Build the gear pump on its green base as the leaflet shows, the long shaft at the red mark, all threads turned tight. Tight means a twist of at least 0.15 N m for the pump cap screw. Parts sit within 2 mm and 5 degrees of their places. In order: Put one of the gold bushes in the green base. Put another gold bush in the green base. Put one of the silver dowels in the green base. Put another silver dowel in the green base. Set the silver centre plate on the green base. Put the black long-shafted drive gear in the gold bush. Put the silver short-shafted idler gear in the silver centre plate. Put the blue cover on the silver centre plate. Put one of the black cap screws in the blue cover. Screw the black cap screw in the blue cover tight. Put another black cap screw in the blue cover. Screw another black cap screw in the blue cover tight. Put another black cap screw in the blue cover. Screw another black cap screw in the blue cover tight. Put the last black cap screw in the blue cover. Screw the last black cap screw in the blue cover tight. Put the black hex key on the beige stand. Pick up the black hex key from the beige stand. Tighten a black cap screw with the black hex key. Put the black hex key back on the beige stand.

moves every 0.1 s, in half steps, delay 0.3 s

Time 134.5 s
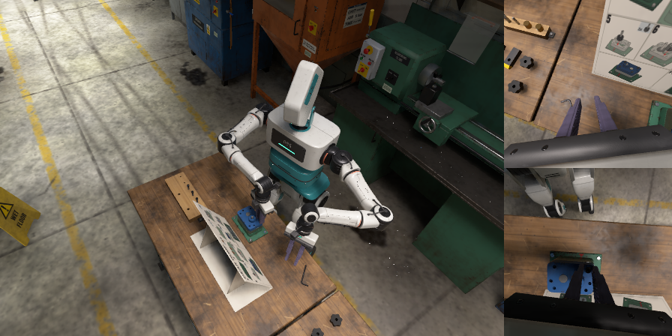C548 R520840468500600500548500413021e478775530 L553834413483594471414500551032e638783438

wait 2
R500500500500546500500
R500500500500594500500
R500500500500610500500
R500500500500610500500
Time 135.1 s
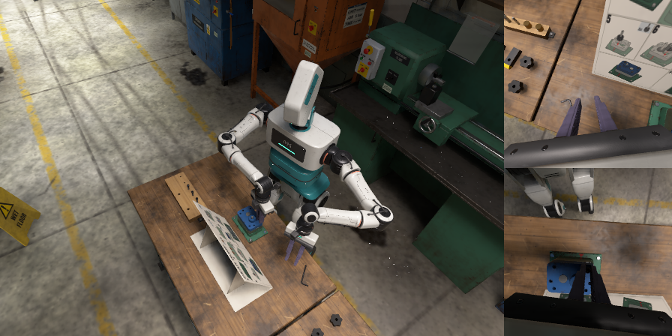C548 R521840468500600500544500410012e478775530 L553834413483594471414500551032e638783438

R500500500500610500500
R499500502500610500500
R499500502500610500500
R499500502500610500500
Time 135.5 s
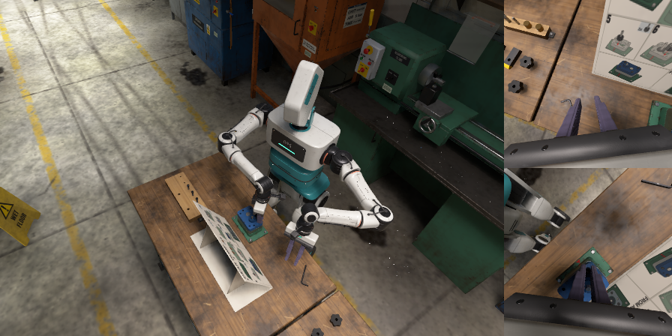C548 R521840468500600500462500407012e478774530 L553834413483594471414500551032e638783438

R499500502500610500500
R499500502500610500500
R499500502500612500500
R499500502500612500500
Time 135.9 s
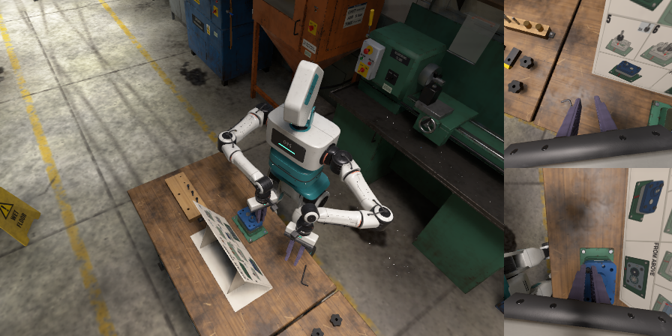C548 R520840468500600500406500467012e478773530 L553834413483594471414500551032e638783438

R499500502500610500500
R499500502500610500500
R499500502500610500500
R500500500500610500500
